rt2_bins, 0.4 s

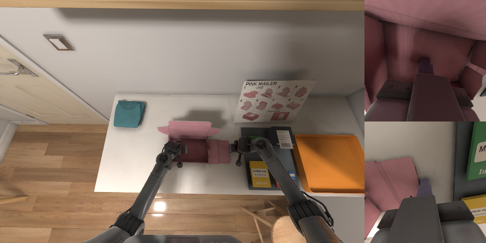R 373 -326 15, 4 -4 -100, -3 -100 4, 0. L 381 -7 17, 15 -26 -95, -5 -96 26, 0. Base. Head 0 69. Camera 217 0 933, 36 0 -93, 0 -100 0

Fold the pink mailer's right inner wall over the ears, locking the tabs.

0 129 134 125 128 128 128 255 128 128 128 128 128 128 254 128 128 128 128 128
